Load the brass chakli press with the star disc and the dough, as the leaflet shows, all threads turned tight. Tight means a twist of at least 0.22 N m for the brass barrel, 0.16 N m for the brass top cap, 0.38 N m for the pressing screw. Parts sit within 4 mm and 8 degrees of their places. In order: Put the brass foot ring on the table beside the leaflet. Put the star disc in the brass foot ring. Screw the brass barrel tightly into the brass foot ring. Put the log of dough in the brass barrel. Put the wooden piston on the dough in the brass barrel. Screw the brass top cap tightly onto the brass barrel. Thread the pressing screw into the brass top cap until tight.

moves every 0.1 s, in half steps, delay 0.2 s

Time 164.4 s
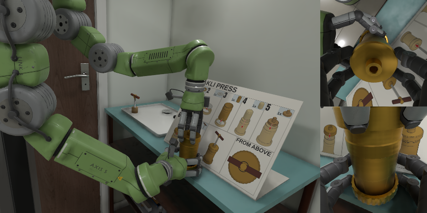C517 R529595416554518582583500445052t519468646i518535646m482542646r482460646e435536356 L529574416500600500553500585056t519536646i518464646m482464646r482537646e457518442

Ri499452479m499450481r499548482 L499500499500618500500
Ri499452479m499450481r499548482 L499500501500618500500
Ri499452479m499450481r499548482 L497498500500618500500
Rt499532489i499453479m499450481r499548482 L497498500500618500500
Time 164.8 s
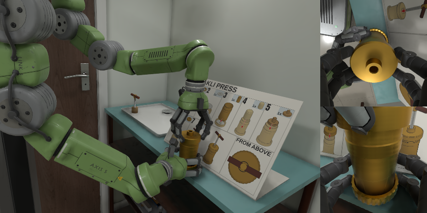C517 R529595416554518582583500445052t519468647i518535646m482542646r482460646e435536356 L529575417500600500599500515056t519536646i518464646m482464646r482537646e457516442

Ri499453479m499450481r499548482 L499498499500618500500
Ri499452479m499450481r499548482 L497498500500618500500
Ri499452479m499450481r499548482 L497498500500618500500
Rt500532489i499453479m499450481r499548482 L497498500500618500500
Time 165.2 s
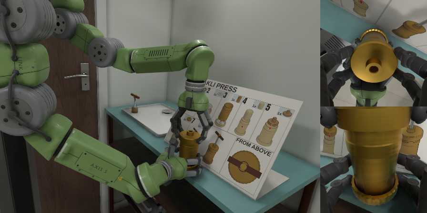C517 R529595416554518582583500445052t519467647i518535646m482542646r482460646e435536356 L529575417500600500576500435056t519536646i518464646m482464646r482537646e456513442

Ri499453479m499450481r499548482 L497498500500618500500
Ri499453479m499450481r499548482 L497498500500618500500e503482500
Ri499453479m499450481r499548482 L497498500500610500500
Ri499453479m499450481r499548482 L499498499500570500500
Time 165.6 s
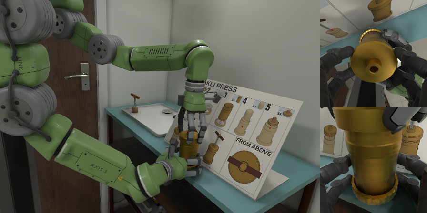C517 R529595416554518582583500445052t519467647i518535646m482542646r482460646e436536356 L529575417500600500500500400056t519536646i518464646m482464646r482537646e456511442

Ri499453479m499450481r499548482 L497498500500526500500
Ri499453479m499450481r499548482
Ri499453479m499450481r499548482 L497498500500500500500
Ri499453479m499450481r499548482 Lt500489498i500515497m500515497r500484497
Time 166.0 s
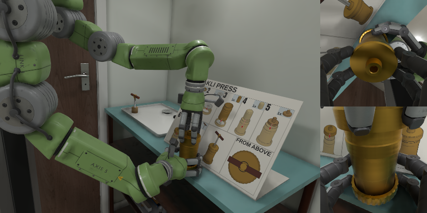C517 R529595416554518582583500445052t519467647i518535646m482542646r482460646e436535356 L529575416500600500469500405057t519536646i518463646m482463647r482537646e456509442

Ri499453479m499450481r499548482 Lt500496500i500505500m500505500r500495500
Ri499453479m499450481r499548482 L497500500t500501500i500499500m500499500r500501500
Ri499453479m499450481r499548482 Lt500502500i500499500m500499500r500501500
Ri499453479m499450481r499548482 Lt500502500i500499500m500499500r500502500
Ri499453479m499450481r499548482 Lt500502500i500499500m500498500r500502500
Ri499453479m499450481r499548482 Lt500505500i500496500m500496500r500505500
Ri499453479m499450481r499548482 Li500496500m500496500r500504500
Ri499453479m499450481r499548482 Lt499502500r500502500
Ri499453479m499450481r499548482 Li500499500m500499500
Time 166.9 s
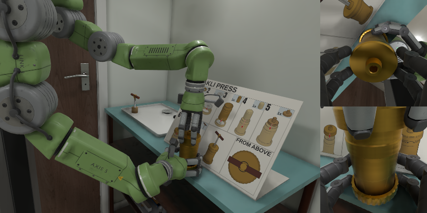C517 R529595416554518582583500445052t519468647i518535646m482542646r482460646e436535356 L529575416500600500470500405069t519543647i518458647m482458647r482543646e457509442

Ri499453479m499450481r499548482 L500498500500492500500
Ri499453479m499450481r499548482 L500498500500454500500
Ri499453479m499450481r499548482 L497496500500410500500
Ri499453479m499450481r499548482 L497498500500388500500
Ri499453479m499450481r499548482 L497500500500386500500
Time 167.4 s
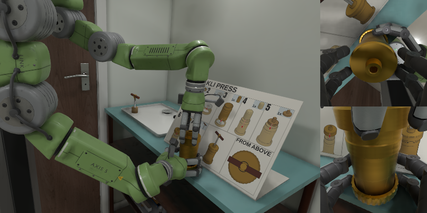C517 R529595416554518582583500445052t519468647i518535646m482542646r482460646e436535356 L530575416500600500492500400069t518542647i518457647m482458647r482543646e457510442

Ri499453479m499450481r499548482 L497498500500386500500
Ri499453479m499450481r499548482 L497498500500384500500
Ri499453479m499450481r499548482 L497498500500384500500
Ri499453479m499450481r499548482 L499500501500384500500
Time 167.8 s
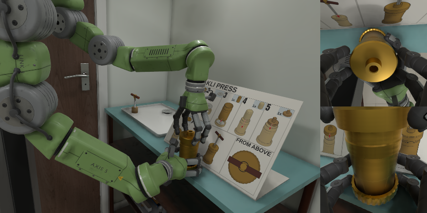C517 R529595416554518582583500445052t519468647i518535646m482542646r482460646e436535356 L529574416500600500568500427069t518542647i518457647m482458647r482543646e457513442

Ri499453479m499450481r499548482 L500500500500384500500
Ri499453479m499450481r499548482 L499498499500384500500
Ri499453479m499450481r499548482 L497498500500384500500
L497500500500384500500
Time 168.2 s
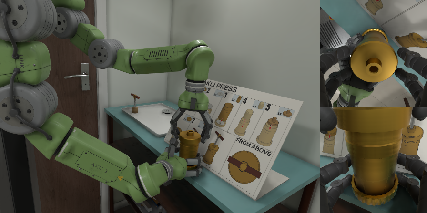C517 R529595416554518582583500445052t519468647i518535646m482542646r482460646e436535356 L530575416500600500600500503069t518542647i518457647m482458647r482543646e457516442

L499498501500384500500
L497498500500384500500
L497500500500384500500
L499500499500384500500
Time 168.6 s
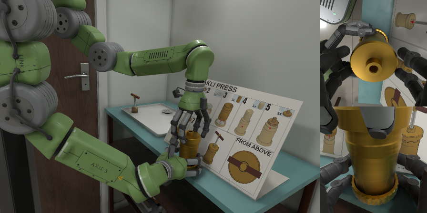C517 R529595416554518582583500445052t519468647i518535646m482542646r482460646e436535356 L529574417500600500564500577069t518542647i518457647m482458647r482543646e457518442

L499498499500384500500
L497498500500384500500
L499498501500384500500
L499500501500384500500
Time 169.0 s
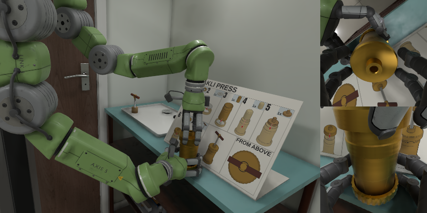C517 R529595416554518582583500445052t519468647i518535646m482542646r482460646e436535356 L529575416500600500485500599069t518542647i518457647m482458647r482543646e457521442

L499500501500384500500
L499498499500392500500
L497498500500432500500
L497498500500474500500
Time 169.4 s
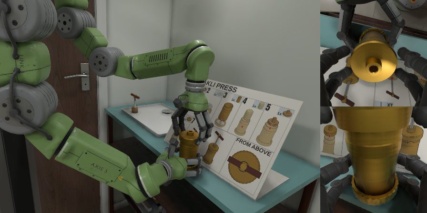C517 R529595416554518582583500445052t519468647i518535646m482542646r482460646e436535356 L529575417500600500416500555069t518542647i518457647m482458647r482543646e457522442

hold
hold
Lt500497500i500503500m500503500r500497500
Lt500495500i500505500m500505500r500495500
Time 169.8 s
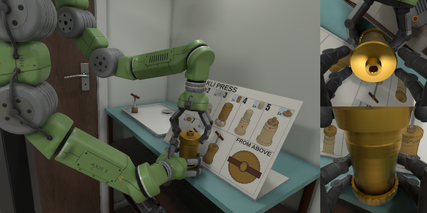C517 R529595416554518582583500445052t519468647i518535646m482542646r482460646e436535356 L529575416500600500407500537068t518542647i518458647m482458647r482542646e457522442

Lt500495500i500505500r500495500
Lt500495500i500505500m500505500r500495500
Lt501500500i500505500m500500499r500495500
Lt500499500i500502500m500502500r500498500
Lt500495499i500507499m500508499r500493499
Lt500491498i500512498m500514498r500488498
L497498500499508499500t500490499i500515498m500515498r500486498
L497498500499546499500i500514498
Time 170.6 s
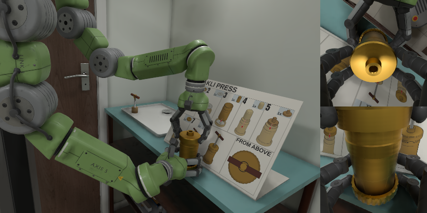C517 R529595416554518582583500445052t519468647i518535646m482542646r482460646e436535356 L529575416500600500407500537058t519537646i518463646m482462646r482537646e457522442

L499498499500588500500t500491499
L499498499500612500500
Re503502500 L497500500500616500500e499484501
L497500500500616500500
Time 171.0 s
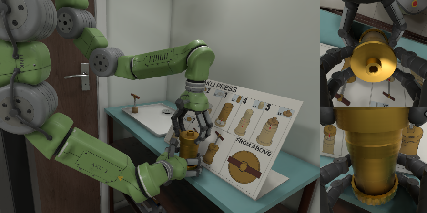C517 R529595416554518582583500445052t519468647i518535646m482542646r482461646e436535356 L529575416500600500439500579057t519537647i518463647m482463646r482537646e457521442

L497498500500616500500
L497498500499616499500
L497500500499616499500
L497500500500616500500
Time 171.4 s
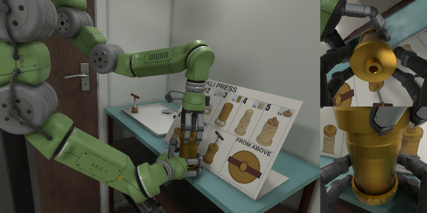C517 R529595416554518582583500445052t519468647i518535646m482542646r482460646e436535356 L529575416500600500518500598057t519537647i518463647m482463646r482537646e457519442

L499498499500616500500
L499498499500616500500
L497500500500616500500
L500500500500616500500
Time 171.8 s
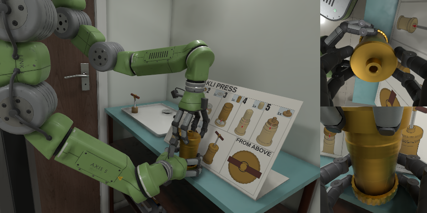C517 R529595416554518582583500445052t519468647i518535646m482542646r482460646e436535356 L529575416500600500586500552057t519537647i518463647m482463646r482537646e457517442

L499498499500616500500
L499498499500616500500
L499500499500616500500
L497500500500616500500
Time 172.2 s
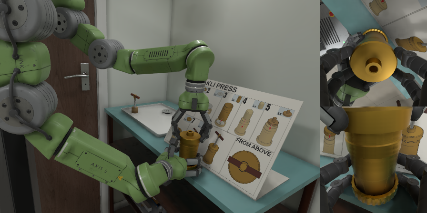C517 R529595416554518582583500445052t519468647i518535646m482542646r482460646e436535356 L529575416500600500595500470057t519537647i518463647m482463647r482537646e457515442

L497500500500618500500
Re501502501 L497500500500616500500e501480501
L497498500500614500500
L499498499500616500500
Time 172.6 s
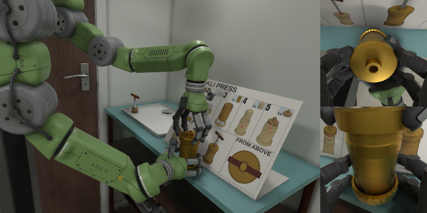C517 R529595416554518582583500445052t519468647i518535646m482542646r482460646e436536356 L529575416500600500540500409057t519537647i518463647m482463647r482537646e457512442

L499500499500608500500
L497498500500568500500
L497498500500526500500
hold
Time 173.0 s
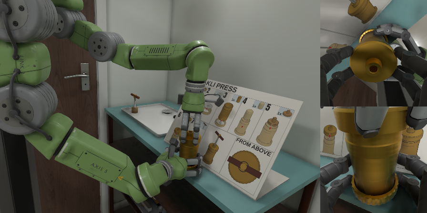C517 R529595416554518582583500445052t519467647i518535646m482542646r482460646e436536356 L529575416500600500471500404057t519537647i518463647m482463647r482537646e457509442

hold
Lt499493499i501510499m501510499r501490499
Lt500498500i500503500m500503500r500497500
Lt500501500i500499500m500499500r500501500
Lt500501500i500499500m500499500r500501500
Lt500502500i500499500m500499500r500502500
Lt500503500i500498500m500498500r500502500
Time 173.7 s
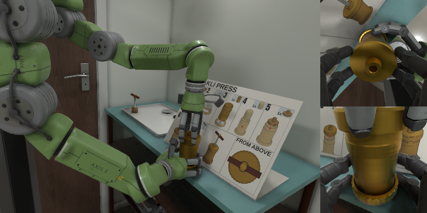C517 R529595416554518582583500445052t519468647i518535646m482542646r482460646e436536356 L529575416500600500470500405063t519539647i518461647m482460647r482539647e457509442

Lt500504500i500496500m500496500r500504500
hold
Lm500498500
Li500499500
L499500501500492500500
L499500501500454500500
L499498499500412500500t499500500
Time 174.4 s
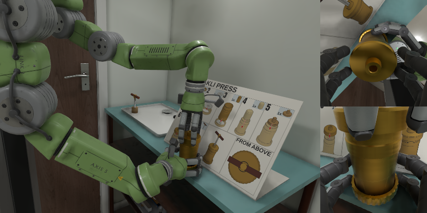C517 R529595416554518582583500445052t519468647i518535646m482542646r482460646e436536356 L529575416500600500472500404069t519542647i518457647m482457647r482542647e457509442

L499498499500388500500
L497498500500384500500
L497500500500384500500
L497500500500384500500
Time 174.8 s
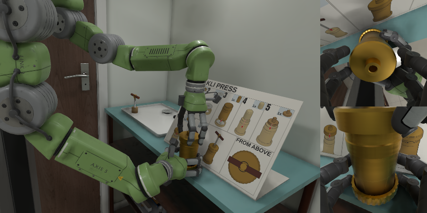C517 R529595416554518582583500445052t519468647i518535646m482542646r482460646e436536356 L529575416500600500543500409069t518542647i518457647m482457647r482542647e457512442

L497498500500384500500
L497498500500384500500
L499500501500384500500
L499500501500384500500
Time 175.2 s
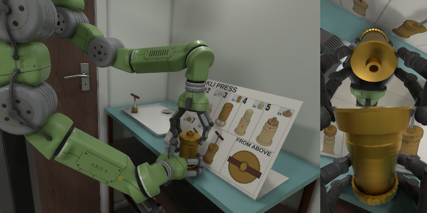C517 R529595416554518582583500445052t519468647i518535646m482542646r482460646e436536356 L529575416500600500596500472069t518542647i518457647m482457647r482542647e457515442

L499498499500384500500
L499498499500384500500
L497500500500384500500
L499498501500384500500
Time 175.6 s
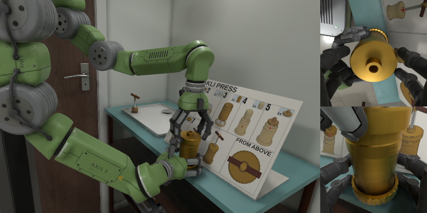C517 R529595416554518582583500445052t519468647i518535646m482542646r482460646e436536356 L529575416500600500585500553069t518542647i518457647m482457647r482542647e457517442

L497498500500384500500
L497498500500384500500
L499500499500384500500
L499500499500386500500
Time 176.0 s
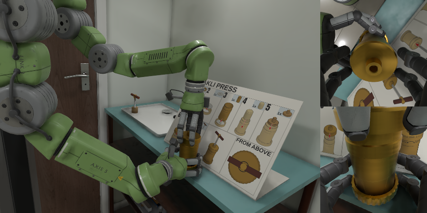C517 R529595416554518582583500445052t519468647i518535646m482542646r482460646e436536356 L529575416500600500516500599069t518542647i518457647m482457647r482542647e457520442

L497498500500384500500
L497498500500384500500
L499500501500384500500
L499498501500392500500
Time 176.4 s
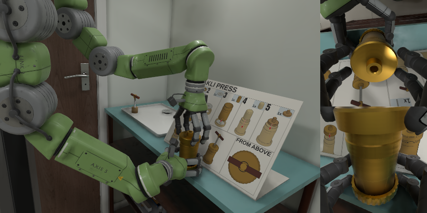C517 R529595416554518582583500445052t519468647i518535646m482542646r482460646e436536356 L529575416500600500438500578069t518542647i518457647m482457647r482542647e457521442

L497498500500430500500
hold
L499500499499496499500
hold
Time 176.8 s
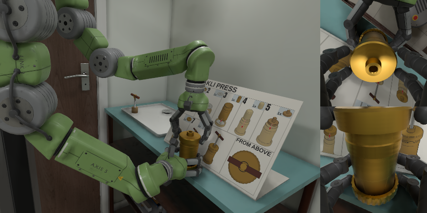C517 R529595416554518582583500445052t519468647i518535646m482542646r482460646e436536356 L529575416500600501407500536069t518542647i518457647m482457647r482542647e457522442

hold
L499498501t500497500i500503500m500503500r500497500
Lt500495500i500505500m500505500r500495500
Lt500495500r500495500
L497498500t500495500i500505500m500505500r500495500
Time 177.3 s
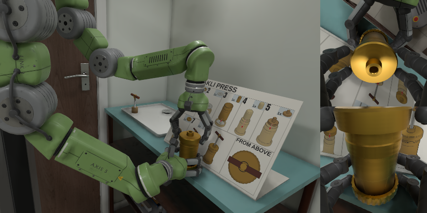C517 R529595416554518582583500445052t519468647i518535646m482542646r482460646e436536356 L530575416500600500407500537066t518541647i518459647m482458647r482541647e457523442

Lt500501500i500505500m500505500r500499500
Lt500499500i500502500m500502500r500498500
Lt500495499i500507499m500507499r500493499
Lt500490498i500511498m500512498r500487498
L497498500500508500500t500489498i500514497m500514497r500485497
L497498500500546500500r500486498
